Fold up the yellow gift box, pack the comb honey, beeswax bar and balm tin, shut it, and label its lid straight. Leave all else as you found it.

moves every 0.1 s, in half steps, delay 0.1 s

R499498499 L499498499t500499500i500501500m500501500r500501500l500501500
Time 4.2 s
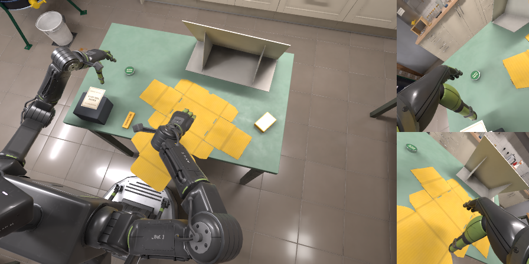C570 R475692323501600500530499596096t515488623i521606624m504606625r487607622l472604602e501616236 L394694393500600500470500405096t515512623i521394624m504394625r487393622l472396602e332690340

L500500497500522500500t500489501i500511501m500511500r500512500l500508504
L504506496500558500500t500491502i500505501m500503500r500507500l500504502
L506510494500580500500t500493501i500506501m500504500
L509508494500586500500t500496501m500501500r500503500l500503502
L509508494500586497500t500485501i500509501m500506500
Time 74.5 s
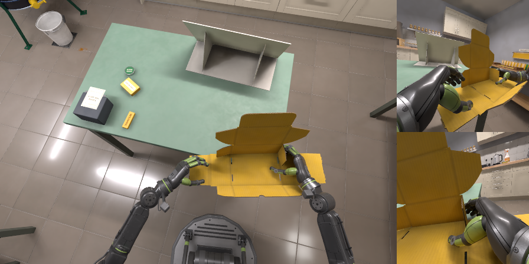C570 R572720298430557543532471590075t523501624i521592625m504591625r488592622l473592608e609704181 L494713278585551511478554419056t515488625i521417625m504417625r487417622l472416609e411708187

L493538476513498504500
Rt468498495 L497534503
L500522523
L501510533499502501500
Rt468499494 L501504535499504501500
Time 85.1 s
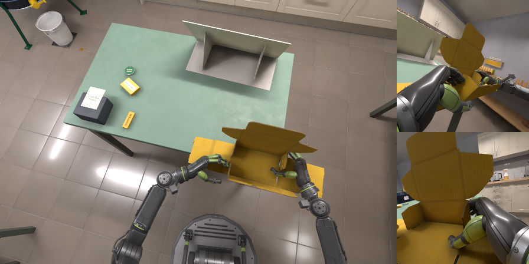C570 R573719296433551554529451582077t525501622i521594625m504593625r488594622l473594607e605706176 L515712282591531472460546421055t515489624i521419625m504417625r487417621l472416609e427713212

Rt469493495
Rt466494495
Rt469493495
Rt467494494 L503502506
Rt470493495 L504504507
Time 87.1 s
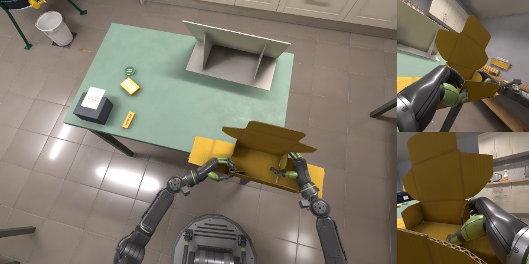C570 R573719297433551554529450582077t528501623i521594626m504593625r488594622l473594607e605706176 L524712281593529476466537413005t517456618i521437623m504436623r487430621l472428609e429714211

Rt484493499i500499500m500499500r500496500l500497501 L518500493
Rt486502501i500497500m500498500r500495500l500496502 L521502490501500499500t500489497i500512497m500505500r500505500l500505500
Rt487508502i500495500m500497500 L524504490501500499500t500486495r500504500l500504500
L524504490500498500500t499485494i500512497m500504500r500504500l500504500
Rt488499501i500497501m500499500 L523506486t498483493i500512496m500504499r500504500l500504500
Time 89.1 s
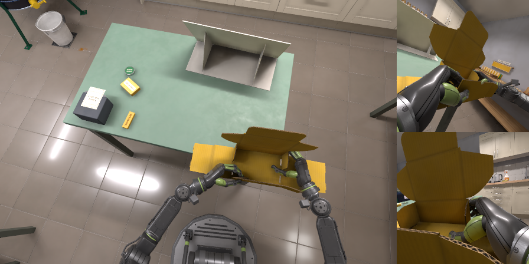C570 R574720297434552554528450582069t526511625i520597625m504593625r488589622l473589609e604707177 L531713277594527480471538412004t518460622i521440624m504443624r487443621l472442609e433716206

R496518507501508496500i501498501 L501502521500506500500t498494498i500504499
R497518508501508496500 L501502524500508500500t498495498m500499500
R496518510501508496500 L501502524500508500500t498496499i500503499
R496518510501508496500 L501502524500506500500t497497499i500502500
R496518510501508496500 L501502524500506500500
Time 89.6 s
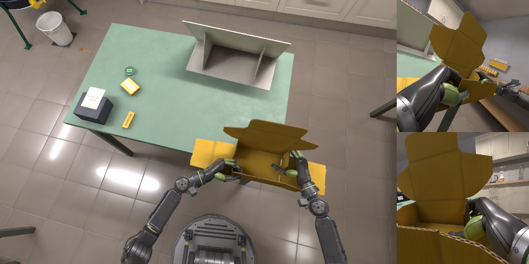C570 R575720298437551558533450580072t529508625i521596625m504593625r488589622l473589609e606706177 L530713282593527475465538414006t519462623i521440624m504442624r487443621l472442609e435715212

R496518510500508494500e489506503 L501502524500506500500
Re486508500 L501502518500504500500i500501500
Lt497497499
R493516504501502496500 Lm500499501
hold
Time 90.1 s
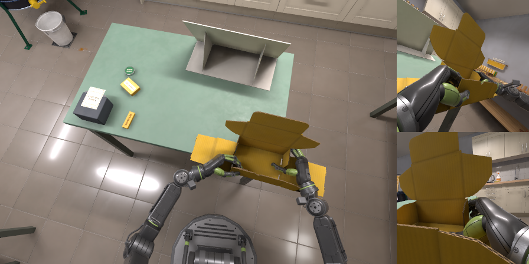C570 R576720299439552560536450579073t530507625i521596625m504593625r488589622l473589609e605706177 L530713284592527472463538415007t519462623i521439625m504442624r487443621l472442609e436714216

hold
L497502503t497498500
L493502504t499499500i500501500
L490502504t500501500i500499500r500499500l500499500
L487502504t500502500i500497500m500497500r500497500l500497500
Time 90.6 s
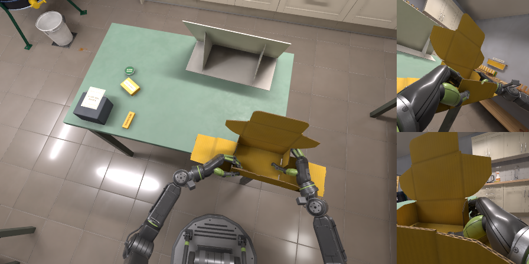C570 R576720300439551560536450579073t531506625i521596625m504593625r488589622l473589609e605706177 L529713284592527472463538415009t519464623i521439625m504441625r487443621l472441609e436714216

L484500504t500504500i500495500m500495500r500495500l500495500
L483498503t499500500i500499500m500497500r500495500l500495500
L482496501t498504500i500496500m500494500r500491500l500491500
L480496500t497512500i500490499m500489500r500490500l499486500
L477498500t496515499i500488499r500490500l500488500
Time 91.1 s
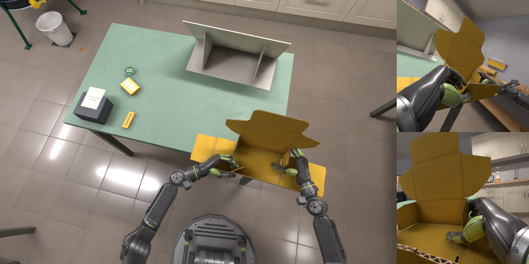C570 R576720300439551560536450579073t531506625i521596625m504593625r488589622l473589609e605706177 L525712284592527472463538415026t518472624i521431625m504433625r487433621l472430609e433714214

L475498500t496509500i500495500m500496501r500495500l501496500
L472500500t498507500i500496500m500495500r500492500l501495500
L467502498t500505500i500496500m500493500r500492500l501494500e475494494
L453502498493496499500t500508500i500491500m500489500r500488500l500489500
L436502498484488498500t500504500i500496500m500494500r500495500l500495500
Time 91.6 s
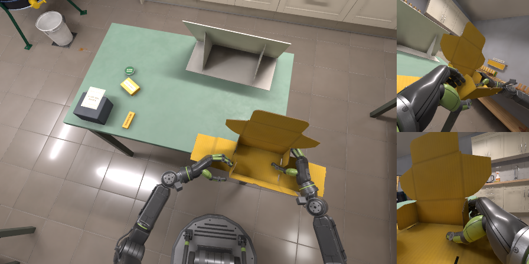C570 R576720300439551560536450579073t531506625i521596625m504593625r488589622l473589609e605706177 L516712283593526473464537414051t515486624i521420625m504420625r487420622l473418609e426713211

L411500495470476496500t500514500i500487500m500486500r500486500l500488498
L390496491456466493500t500515500i500486500m500485500r500486500l500488497
L383498478449462491500t500513500i500487500r500487500
L393498468452464491500l500495498
L435498477469478494500
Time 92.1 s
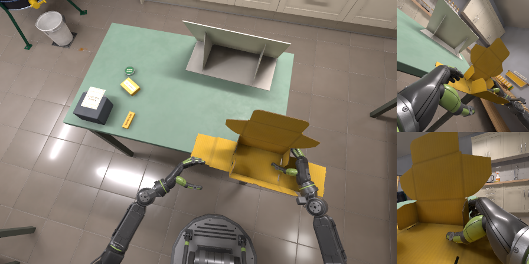C570 R576720300439551560536450579073t531506625i521596625m504593625r488589622l473589609e605706177 L487712279599514495494501400085t515503624i521403625m504403625r487403622l472403606e404703191

L480500494
hold
hold
L500538506500496500500
L499576507500492500500e551538478
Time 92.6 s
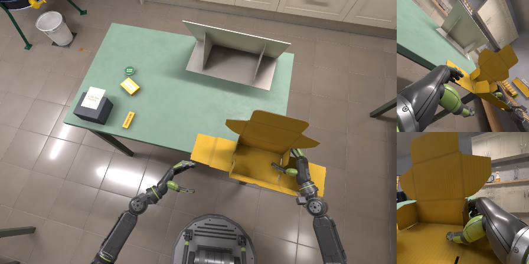C570 R576720300439551560536450579073t531506625i521596625m504593625r488589622l473589609e605706177 L485715278599513498499497400086t515503624i521403625m504403625r487402622l472402606e404703188

L501584510500492500500e560540481
L503572517500494500500e555534493
L508548531500496500500e541524516
L512522544
L512494541
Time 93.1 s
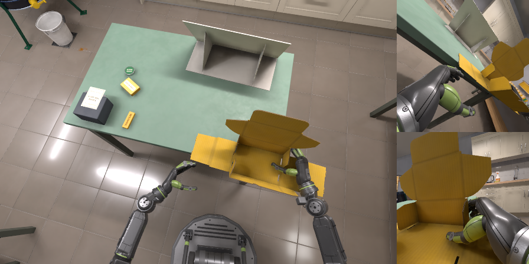C570 R576720300439551560536450579073t531506625i521596625m504593625r488589622l473589609e605706177 L486730284599512503503497400086t515503624i521403625m504403625r487402622l472402606e417711189

L511472534500500503500
L510450521506506509500
L508432511514512517500
L517424506525516528500
L528426503532520538500
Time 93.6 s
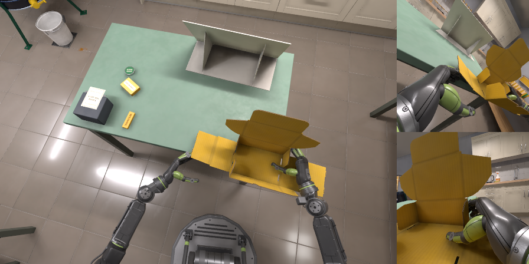C570 R576720300439551560536450579073t531506625i521596625m504593625r488589622l473589609e605706177 L490716289597525497495508400086t515503624i521403625m504403625r487402622l472402606e406705200

L537438497535518541500
L545448492535516541500
L550460488534510537500e512502530
L550472488529500533500e552544499
L548480489527492530500e565552492
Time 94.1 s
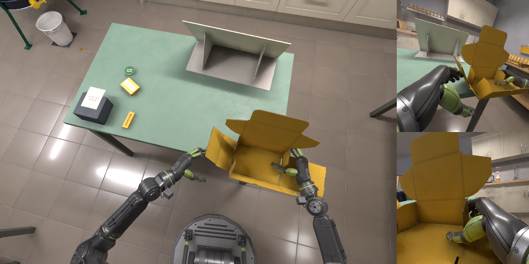C570 R576720300439551561536450579071t531508625i521596625m504593625r488589622l473589609e605706177 L501705286581559501477533409086t515503624i521402625m504403625r487402622l472402606e404701211

L548490492525480526500e582560475
L545500495525468520500e611572450
L545502498527462519500
L548504498530458519500
R492514500 L552506496527458519500
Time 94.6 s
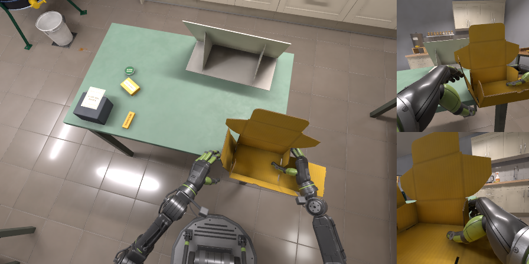C570 R576720300439551561536450578071t531508625i521596625m504593625r488589622l473589609e605706177 L513703286561569538495552415086t515503624i521403625m504403625r487402622l472402606e436718197

L555506493521464521500e638514429
L554500498513478521500e586502479
L545492512501504521500e512500564
L537488529496528521500i501501501e447490634
L529492533501544521500e407472653
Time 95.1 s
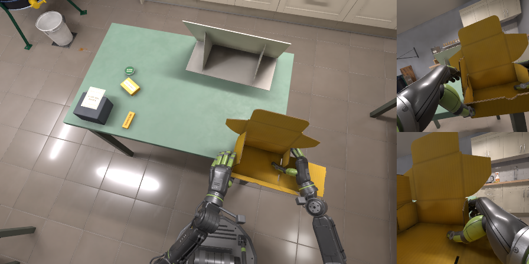C570 R576720300439551561536449578071t531509625i521596625m504593625r488589622l473589609e605706178 L526702288544575550491559420087t514504624i520402625m504403625r487402622l472402606e450719202

L528496526507552521500t501499501e411458632
L527506516501556527500e428444621
L527514510493552532500i502500500
L523526509490532544500i502500500
L518534507494512551500t499495501i501499500r500503500l500502501
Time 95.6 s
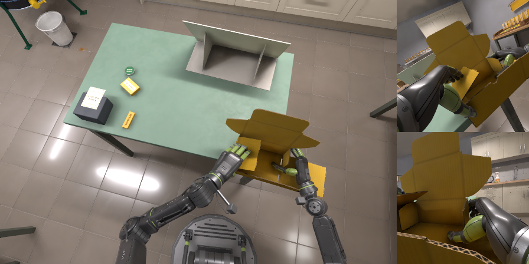C570 R576720300440551561536450578071t530509625i521596625m504593625r488589622l473589609e605706177 L532705291537588529442547433089t517507624i521402626m504403625r487402622l472402606e435705235

L514534506500498551500t498497501i500498500m500499500r500501500l500501500
L504526504502496545500t498499500i499497499m500498500r500497500l500498499
L493514504500512531500t498501500i499498500m500497500r500496500l500495498
L484506507497530520500t498498500i499500500m500501500r500503500l500499500
L482500510497538517500t499493502i500503501m500504501r500506500l500503501
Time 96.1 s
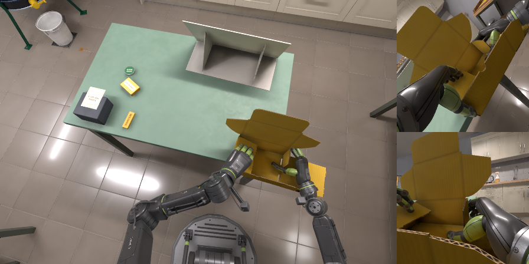C570 R576720300439551561536450578071t530509625i521596625m504593625r488589622l473589609e605706177 L532709292508596529424524440094t516508624i521399626m504398625r487400621l472401605e441698245

L489498514497540517500t499487502i500506501m500506501l500504502
L494496520500542517500t500484502i500507501m500507500
L498494524501542516500t499480501i500508501m501508500
L503494523504538513500t500472500i500513501m501510500
L504496521506532511500t501474497i499515500m500510500r500501500l500501501
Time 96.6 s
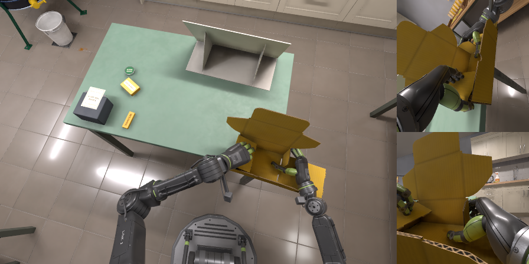C570 R576720300439551561537450578070t531509625i521596625m504593625r488589622l473589609e605706177 L530708296504596528404512474063t515486626i521409627m504408625r487406622l472405607e437687254

L504498518506530509500i499513500m500508500r500504500l500504502
L507496518507530507500i499510499r500505500
L508496517510532507500t500498499i500501500m500499500
L511496517510532507500t500492497i500511498m500511499r500513500l500513501
L511496514510532504500t499495497i500508498m500512499r500517500l500516500
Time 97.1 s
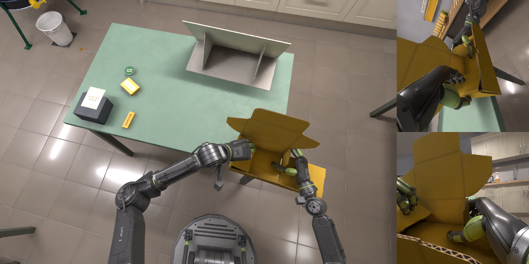C570 R576720300440551561537450578070t531510625i521596625m504593625r488589622l473589609e605706177 L532707302505594535400504504044t516477625i521419627m504416625r487413622l473412610e439680259

L510498513511532503500t499498499i500506499m500510500r500515500
L510498513511532503500t499500499i500502499r500508500l500506499
L510498513510530504500t499501500i501500500
L507498507507516501500t499501500i500499500
Lm500499500
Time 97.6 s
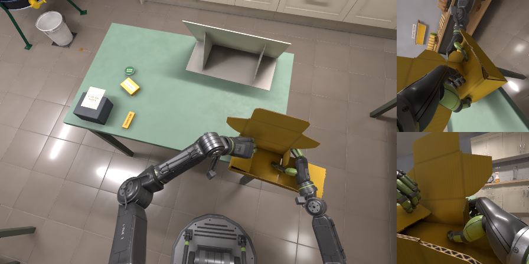C570 R576720300439551561537450578070t531509625i521596625m504593625r488589622l473589609e605706177 L534706305512590541404500529042t516481624i521424625m504426625r487428622l473426609e441677261

L500502500500500500500t499500500
hold
hold
L496522504507504499500t500498500
L493538510514508494500t500493499i500503500m500501500
L491534508513506496500
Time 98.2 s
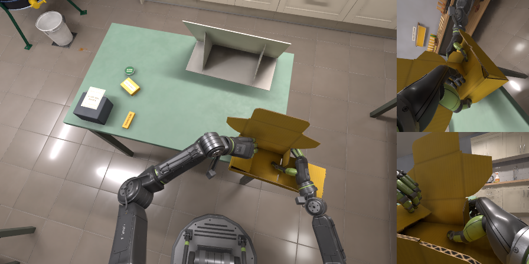C570 R576720300439551561537450578070t531510625i521596625m504593625r488589622l473589609e605706177 L534709305514589544405500532043t515482624i521423625m504425625r487428622l473427609e440680259

L491520506510502499500
L491512503507500499500t500496500i500504500m500503500r500502500l500502500
L493512501506500497500i500505500r500503500
L496518501509500494500t500496500m500503500l500503500
L499526501509498492500t500495500i500504500m500503500r500503500l500503500
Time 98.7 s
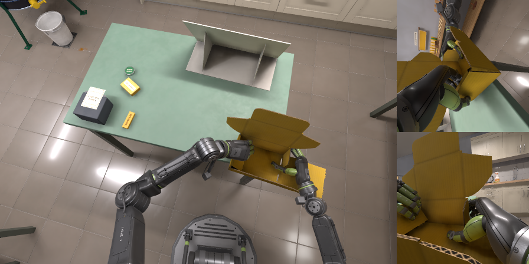C570 R576720300439551561537450578070t531510625i521596625m504593625r488589622l473589609e605706177 L533713307518584551406500533033t515476624i520427625m504428625r487431622l473428609e437683257

L499530501506498492500t501494499i500504499m500503500r500503500l500503500
L499528501504500493500t501492498i500505499m500504499r500503500l500503500
L500528500501500493500t501491498i500505499r500503500l500503500
L500526500m500502500
L500516500499500499500t502494499
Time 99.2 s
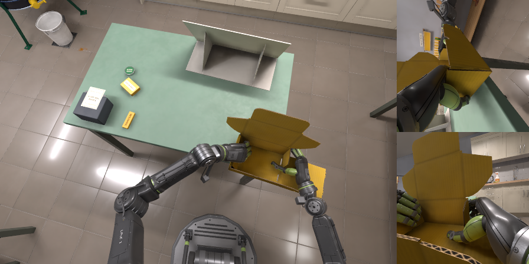C570 R576720300440551561537450578070t530510625i521596625m504593625r488589622l473589609e605706177 L533720307524580555406506532026t514473623i520432625m504433624r487435622l473433609e435687253

L501516499t502495499i501500500
Lt502497499
Lt502498500i500498501m500499500
Rt487490499 L500514500501502499500t503499500
R493506501494496503500m500501500r500501500l499503499e497502503 Lt503499500
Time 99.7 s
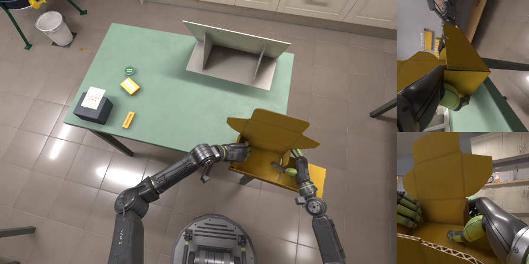C570 R576720300440551561537449578070t530510625i521596625m504593625r488589622l473589609e605706177 L533720307524581554406506532028t514474624i521430625m504432625r487436622l473433609e436687253

R493496504486496514500t487488499i501500500m500503500r500505500l499506498e496504507 Lt502499500m500499500
R494488506480496520500t492487500i500501500m500504500r500508500l499507497 Lt501499500
R496484504479496521500t491493500i500498500m500500501r500504500l500504498
R501484499483496520500t492489499i500506500m500507500r500509500l500507497 Lt501497500m500501500
R506486494487496515500t495493499l500506497 Lt501496500
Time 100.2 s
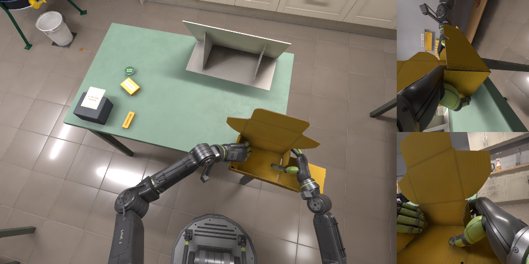C570 R574718300429549552541468586082t518498625i521595625m504595626r487595622l473593608e604707180 L533720307524581553406507533030t515476624i521429626m504431625r487435622l473433609e436687253

R510490490490498513500i500505500l499507497
R517492483491498511500t501501500i500499500m500498500r500499500l499500500 Lt501498500l500501500
R540494472493498507500t501506501i500497501m500498500r500496500
R565494461t500503500i500499500r500498500l500499500
R568494452506492500500t500513500i500489500m500488500r500489500l500493503e500496463 Lt500499500
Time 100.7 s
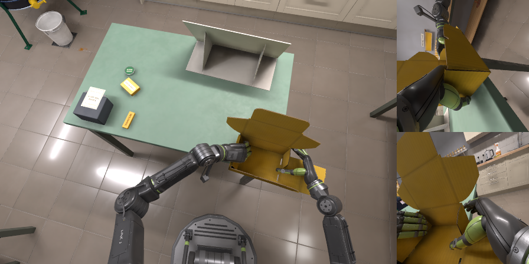C570 R582715295424545546542480589089t515495624i521600626m504599625r488599622l472598606e610702174 L533720307524581553406507533030t515475624i521429626m504432625r487435622l472434609e436687253

R558496448517480497500r500489500l500494503e465522476
R547494442525472497500t500512500i500490499m500488500r500489500l500483503
R537494430530470499500t500512500i500490500m500488500r500489500l501484502
R523498415531470497500t500512500i500489500m500488500r500489500l500488500 Lt500499500
R489510409523480497500t500511500i500488500m500488500r500488500l500497500
